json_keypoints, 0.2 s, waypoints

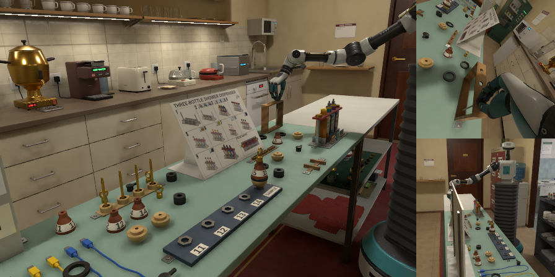R 494 -593 169, 4 1 -100, 98 17 4, 7, tips 15 33 125, 24 55 126, 6 56 125, -10 40 66, -22 39 60. Base. Camera 1457 830 459, -34 -89 -29, -93 37 -3
{"arm": {"points": [488.9, -594.1, 288.4, 480.6, -595.7, 168.0, 507.4, -590.9, 169.1], "thumb": [14.9, 33.1, 124.7], "index": [24.3, 54.9, 126.0], "middle": [5.9, 55.8, 125.3], "ring": [-10.2, 40.3, 65.6], "little": [-21.7, 39.0, 59.7]}, "base": [0.0, 0.0, 0.000]}

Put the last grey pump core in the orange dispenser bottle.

{"arm": {"points": [489.1, -594.0, 288.3, 484.3, -595.0, 168.0, 504.0, -591.5, 168.9], "thumb": [16.1, 47.4, 120.8], "index": [23.3, 53.4, 123.9], "middle": [5.9, 52.2, 123.8], "ring": [-10.2, 40.3, 62.6], "little": [-20.7, 39.0, 57.7]}}
